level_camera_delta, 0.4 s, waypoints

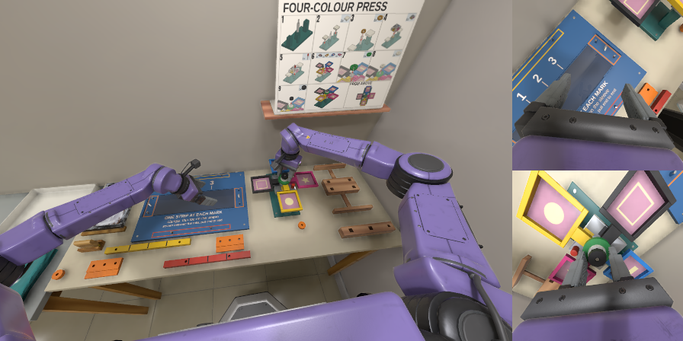R 126 576 474, 0 100 0, -85 -1 53, 41. L -197 574 380, 42 85 32, 59 0 -81, 94. Base. Head -8 49. Camera 1538, 0 75 66, 100 0 0

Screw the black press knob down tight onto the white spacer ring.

R500500500500474500460 L500500500 B500500500
